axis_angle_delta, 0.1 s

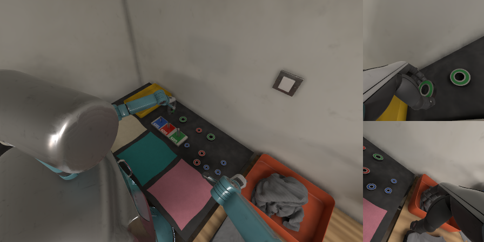R 470 -170 177, 0 0 -100, 100 0 0, 60, tips 15 9 124, 21 84 125, 4 84 125. L 549 456 70, 0 0 -100, -82 -57 0, 44, tips 15 -17 124, 21 -75 126, 4 -76 125. Base. Camera 156 -252 903, 36 54 -76, 84 -55 1

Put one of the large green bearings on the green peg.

right position: 0.0 0.0 0.0; gripper: 6.0; thumb: 0.0 0.0 0.0; index: 0.0 0.0 0.0; middle: 0.0 0.0 0.0
left position: -0.2 -0.7 3.5; rotation: -0.49 0.72 -0.48 0.2; gripper: 2.9; thumb: 0.2 -2.3 -0.5; index: 0.0 1.5 -0.3; middle: 0.1 0.8 -0.2
base: 0.0 0.0 0.0
